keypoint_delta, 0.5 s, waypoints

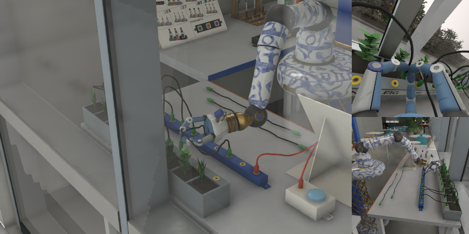R -27 868 1498, -95 9 -31, -31 -6 95, 1, tips 0 -13 133, 3 2 135, -8 6 132. Base. Camera 1013, -2 47 88, 100 5 0

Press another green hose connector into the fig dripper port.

R500499500503525503506530495t500510493i485491485m511492491 B500500500
